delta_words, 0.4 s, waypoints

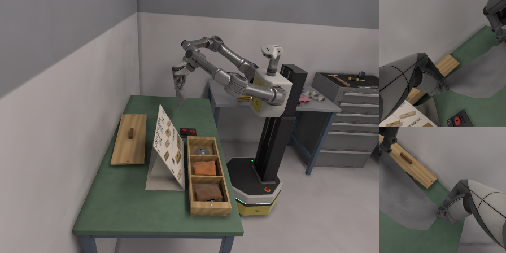R -48 603 1685, 0 100 0, -97 0 -24, 0, tips 17 41 135, 18 57 136, 7 49 68, -11 47 60. L -28 582 1485, 0 100 0, 100 0 -4, 0, tips 17 -43 135, 18 -57 136, 7 -48 68, -11 -47 60. Base. Camera 866, 4 51 86, 100 -7 0

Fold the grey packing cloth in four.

R left 7 down 22 near 1 tipaway 0t504531486i506470485 L left 6 down 23 tipaway 0 open 1t504469486i505531484m500500500r500500500 B500500500
